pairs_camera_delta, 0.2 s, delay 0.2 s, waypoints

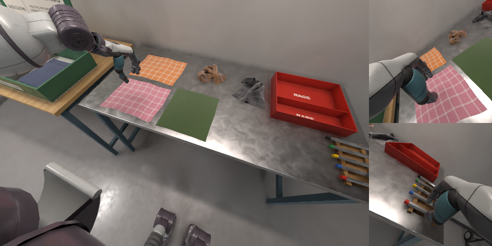R 709 220 481, 5 42 91, 35 -86 37, 25, tips 21 35 153, 31 81 155, 5 79 154. L -249 -224 608, 0 55 84, -41 76 -50, 50, tips 21 -23 153, 30 -93 155, 6 -93 154. Base. Head 24 57. Camera 584, 0 -54 -84

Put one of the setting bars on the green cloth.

R: position x=+0 y=+6 z=+6 rotation rx=+7.1 ry=+2.2 rz=-1.4 grip=+1 thumb thumb_x=+0 thumb_y=+0 thumb_z=+0 index index_x=-1 index_y=+0 index_z=+0 middle middle_x=+0 middle_y=+2 middle_z=+0 | L: position x=+1 y=+0 z=-1 rotation rx=+0.4 ry=-0.1 rz=+0.0 grip=-1 thumb thumb_x=+0 thumb_y=+0 thumb_z=+0 index index_x=+0 index_y=+0 index_z=+0 middle middle_x=+0 middle_y=+1 middle_z=-1 | head pan=-0.1 tilt=+0.0
